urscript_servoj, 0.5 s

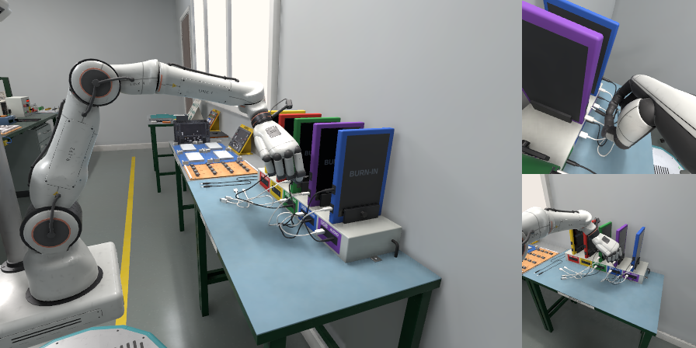R joints -1 16 85 -68 90 89, 676 -139 162, 28 -5 -96, -16 -99 1, 0, tips 24 56 155, 27 75 157, 9 64 89, -14 61 79, -32 59 72. Torso joints 272. Base. Camera 187 -812 452, 47 83 -30, 88 -48 2
servoj([-0.0176, 0.2736, 1.4801, -1.1835, 1.5664, 1.5494])
rq_move(255)
set_thumb([0.024, 0.056, 0.155])
set_index([0.027, 0.075, 0.157])
set_middle([0.009, 0.064, 0.089])
set_ring([-0.014, 0.061, 0.079])
set_little([-0.032, 0.059, 0.072])
set_torso([0.272])
set_base([0.000, 0.000, 0.0000])

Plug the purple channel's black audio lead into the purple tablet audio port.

servoj([-0.0141, 0.2760, 1.4937, -1.1729, 1.5289, 1.5847])
rq_move(254)
set_thumb([0.025, 0.061, 0.152])
set_index([0.027, 0.070, 0.154])
set_little([-0.031, 0.059, 0.073])
set_base([0.000, 0.000, -0.0002])
